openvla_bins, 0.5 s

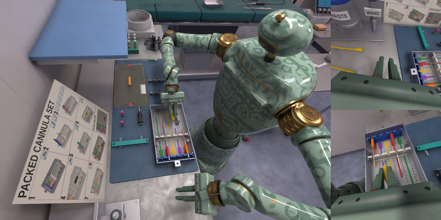R 37 33 771, 5 98 18, -98 8 -16, 11. L 51 291 541, -76 33 57, 9 -81 59, 14. Base. Camera 727, 9 -57 -82

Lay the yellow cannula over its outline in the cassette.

133 204 80 129 129 128 0 128 128 128 128 128 128 32 128 128 128
